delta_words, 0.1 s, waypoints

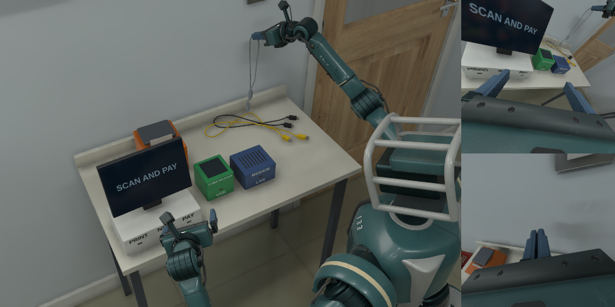R 74 815 1460, -70 41 58, 66 4 75, 3. L -119 961 779, -2 41 91, 96 -25 13, 110. Base. Camera 1182, -1 68 73, 100 2 0

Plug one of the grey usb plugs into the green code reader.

R right 6 up 32 near 3 tipright 1 close 3 L right 0 B500501500
